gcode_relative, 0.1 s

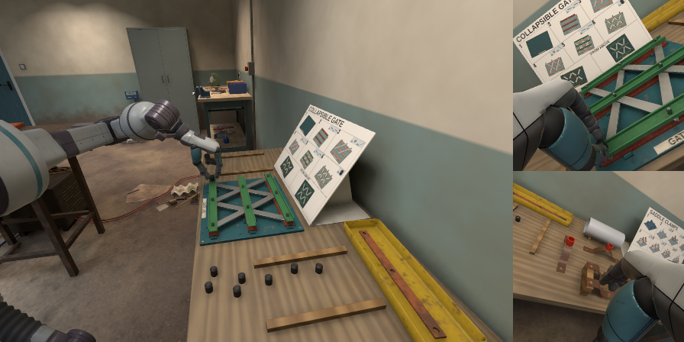R 629 -171 172, 0 0 -100, 100 0 0, 119, tips 21 -14 152, 30 130 154, 6 130 155. L 533 508 57, 7 3 -100, -94 -32 -8, 0, tips 22 -44 153, 24 -74 155, 8 -55 79. Camera 826 -196 424, -16 89 -43, 99 17 -2

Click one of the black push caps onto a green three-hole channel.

T2 G91 G1 X0.0 Y0.0 Z-1.3 A0.0 B0.0 C0.0 S0.0
